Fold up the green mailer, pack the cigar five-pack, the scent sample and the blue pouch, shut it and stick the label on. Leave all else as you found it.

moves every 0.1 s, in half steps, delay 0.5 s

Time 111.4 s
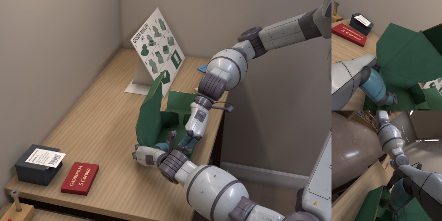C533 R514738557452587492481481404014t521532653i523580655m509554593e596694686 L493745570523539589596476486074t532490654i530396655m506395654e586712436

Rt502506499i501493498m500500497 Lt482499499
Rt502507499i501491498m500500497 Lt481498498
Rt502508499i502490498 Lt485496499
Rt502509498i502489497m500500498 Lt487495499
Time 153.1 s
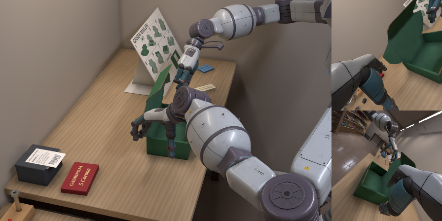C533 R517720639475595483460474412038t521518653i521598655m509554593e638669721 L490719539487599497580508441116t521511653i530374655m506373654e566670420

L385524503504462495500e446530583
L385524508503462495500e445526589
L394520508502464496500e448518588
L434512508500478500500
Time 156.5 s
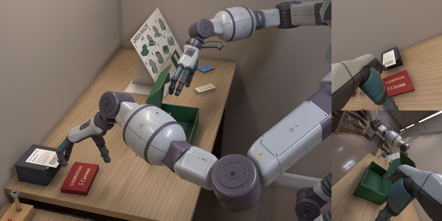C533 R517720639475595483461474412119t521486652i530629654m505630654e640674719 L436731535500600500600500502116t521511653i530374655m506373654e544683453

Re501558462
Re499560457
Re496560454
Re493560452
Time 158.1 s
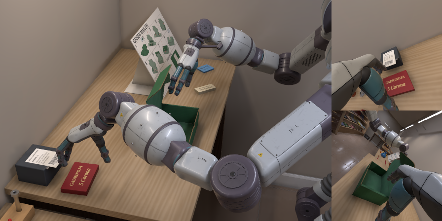C533 R517721640476595482460473412119t521486652i530629654m505630654e637723682 L436731535500600500600500502116t521511653i530374655m506373654e543683453

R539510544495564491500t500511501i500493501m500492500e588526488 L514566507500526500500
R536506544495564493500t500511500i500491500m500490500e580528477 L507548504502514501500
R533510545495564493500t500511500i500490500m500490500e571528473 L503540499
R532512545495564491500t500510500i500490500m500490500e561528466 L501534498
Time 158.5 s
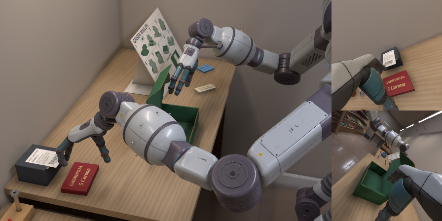C533 R517720640475595483458474413119t521486652i530629654m505630654e637723682 L436731535500600500600500500116t521511653i530374655m506373654e543683453

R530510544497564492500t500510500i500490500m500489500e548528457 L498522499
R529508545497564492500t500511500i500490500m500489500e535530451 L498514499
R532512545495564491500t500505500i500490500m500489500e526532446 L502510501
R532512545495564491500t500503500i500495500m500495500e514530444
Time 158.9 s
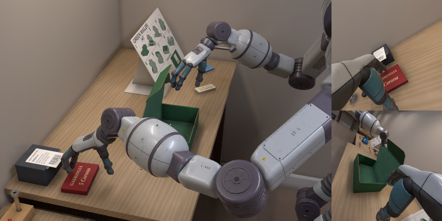C533 R525723650476597491422475443099t522501653i530619655m505621654e653728680 L438744536500600500599500484116t521511653i530374655m506373654e546686452

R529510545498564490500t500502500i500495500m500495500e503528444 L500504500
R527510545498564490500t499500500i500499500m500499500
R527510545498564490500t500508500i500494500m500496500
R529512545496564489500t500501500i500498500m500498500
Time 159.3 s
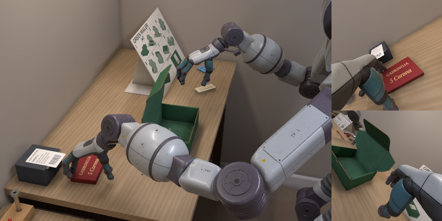C533 R532725660480598497403480486073t522513653i530606655m505607654e664734671 L438748536500600501599500484117t521511653i530374655m506373654e547688452

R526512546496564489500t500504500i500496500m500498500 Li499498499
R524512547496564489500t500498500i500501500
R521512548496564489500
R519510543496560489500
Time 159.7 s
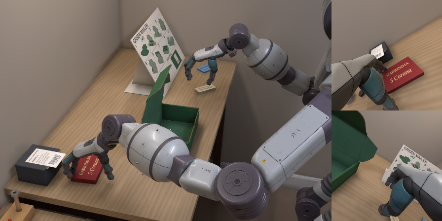C533 R539727670486599502407486534066t521515653i530601655m505601654e666740659 L438748536499600501599501484117t521511653i530374655m506373654e547688452

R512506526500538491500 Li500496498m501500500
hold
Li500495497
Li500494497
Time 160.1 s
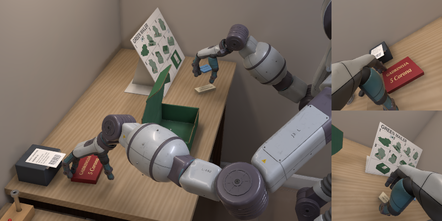C533 R545730681494600502432495573060t521518653i530598655m505599654e660744649 L438748536499600501599501484116t521511653i529375655m506373654e548688452

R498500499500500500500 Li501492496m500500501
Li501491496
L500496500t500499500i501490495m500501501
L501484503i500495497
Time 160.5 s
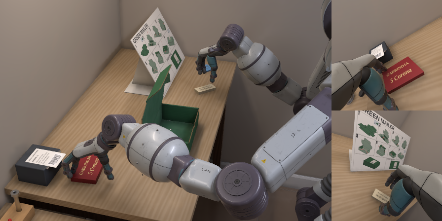C533 R548731685499600502450498587062t521517653i530599655m505599654e653745645 L438748536499600501599501484116t521511653i529376655m506373654e548688452

L500480518501504498500i500501500m500501500
L502484541500510500500i500503501
L505494558498514499500m500500499
L506496565500516500500e480498532
R499502502 L498500559500514500500
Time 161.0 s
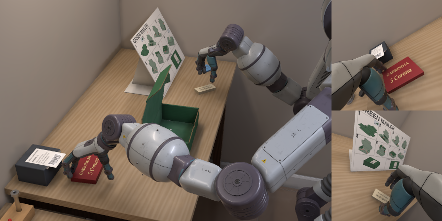C533 R547731685499600502450498587062t521517653i530599655m505599654e653745645 L438748536499600501599501484118t521510653i530371654m506373655e547688452

L485504544500508500500
L481514526500504500500
L486522511
L495528502
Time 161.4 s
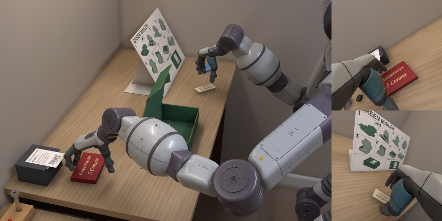C533 R547731685499600502450498587062t521517653i530599655m505599654e653745645 L439745544500600500597500477114t522510653i530377656m506374655e545688456

L499526502
L500518500
L500510500
hold
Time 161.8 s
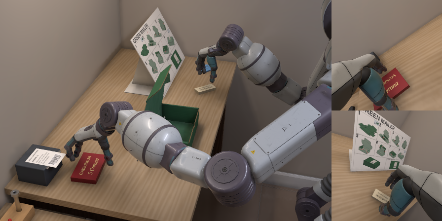C533 R547731685499600502450498587062t521517653i530599655m505599654e653745645 L436746554500600500596500471114t522510653i530377656m506374654e541688463

L500500500
hold
hold
hold
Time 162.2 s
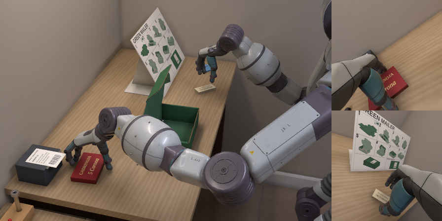C533 R547731685499600502450498587062t521517653i530599655m505599654e653745645 L436751554500600500595500470114t522510653i530377656m506374654e542690465

L501498498
hold
L501498498
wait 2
Lt500496500m500502500
Lt500493500i500500499m500505500
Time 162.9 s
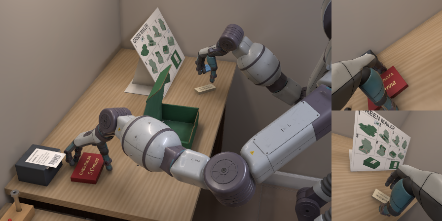C533 R547731685499600502450498587062t521517653i530599655m505599654e653745645 L436751554500600500596500470114t522510653i530377656m506374654e542690465

Lt500493500i500500499m500506500
Lt500494500i500499499m500506500
Lt500493500i500493498m500506500
Lt500493500i500491497m500505500
Lt500493500m500505500
Lt500493500m500505500
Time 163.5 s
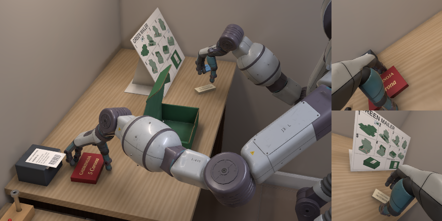C533 R547731685499600502450498587062t521517653i530599655m505599654e653745645 L436751554500600500596500470108t522506653i530378656m506376654e542690465

Lt500494500m500505500
Lt500498500m500501500
Lt500495500i500498499m500502500
Lt500491500i500501500m500503500
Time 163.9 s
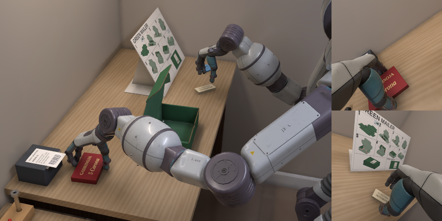C533 R547731685499600502450498587062t521517653i530599655m505599654e653745645 L436751554500600500596500470096t522497653i530378656m506384654e542690465

Lt500489500i500501500m500504500
Lm500505500
Lt499489500i500499500m500506500
hold
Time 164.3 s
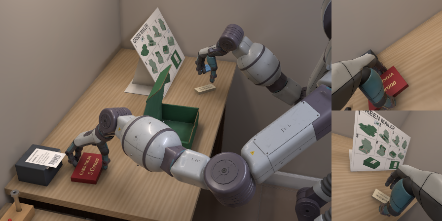C533 R547731685499600502450498587062t521517653i530599655m505599654e653745645 L436751554500600500596500470090t522493653i529377656m506387654e542690465

hold
hold
Lt500491500i500502500m500507500
hold
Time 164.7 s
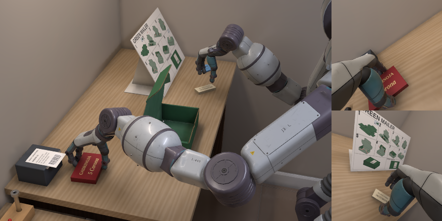C533 R547731685499600502450498587062t521517653i530599655m505599654e653745645 L436751554500600500596500470087t522491653i529381657m506386654e542690465

hold
hold
L500490500
L500476500
L500460500
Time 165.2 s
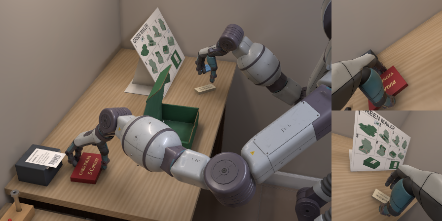C533 R547731685499600502450498587062t521517653i530599655m505599654e653745645 L436751554500600500596500470086t522490653i529380656m506386654e542690465

L503450499
L516446495500502500500e497476474
L536450486500504500500
L566460475500508500500
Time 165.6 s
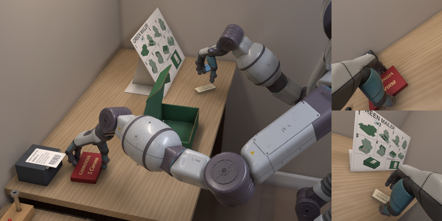C533 R547731685499600502450498587062t521517653i530599655m505599654e653745645 L436750554500600500596500470086t522490653i529381656m506386655e542690465

L592468467501510498500
L605476463501510498500
L607476463501510498500e549478415
L610480467499510497500e549472419
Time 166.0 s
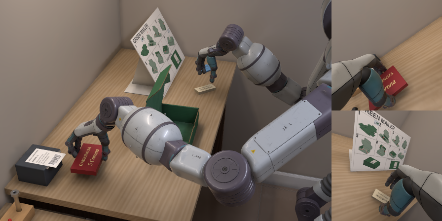C533 R547731685499600502450498587062t521517653i530599655m505599654e653745645 L438739553499600500595501470086t522490653i529381656m506386655e541686461

L612482472499510497500e549472428
L612482477499508497500e548474434
L612480486499508497500e542474442
L608480506502510496500
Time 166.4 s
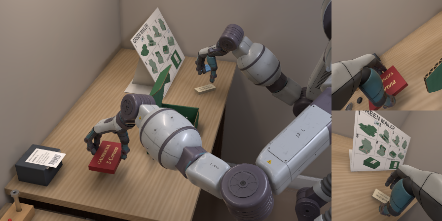C533 R547731685499600502450498587062t521517653i530599655m505599654e653745645 L458732546499600501593501463086t522490653i529381656m506386655e549684446

L602480532502512496500
L593482555499512497500
L583482572499512497500
L568486589499514497500e463532553
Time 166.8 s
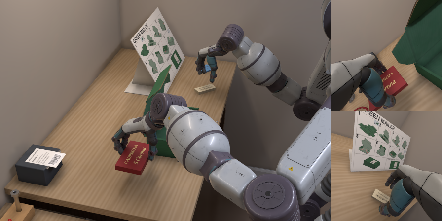C533 R547731685499600502450498587062t521517653i530599655m505599654e653745645 L482728541499600500590501457086t522490653i529381656m506386655e560678429

R500500500 L551490601499514497500e452538575
L537492610500514500500e447544590
L529496612500512500500e450544598
L520508613499512497500e453544604
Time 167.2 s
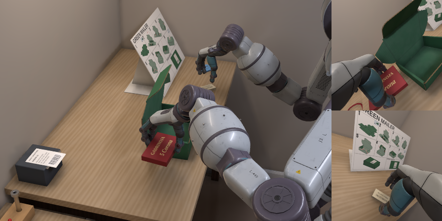C533 R547731685499600502450498587062t521517653i530599655m505599654e653745645 L503723549499600501586501450086t522490653i529381656m506386655e564677425

L506512614500510500500e459538607
L502524614500508500500e465536608
L499520606502508501500t499492500m501508500e472530598
L500514564e484518559
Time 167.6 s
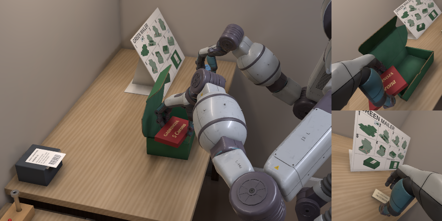C533 R547731685499600502450498587062t521517653i530599655m505599654e653745645 L514721571500600500581501441086t522490653i529381656m506386655e555685440

L501506521
hold
L500498496
hold
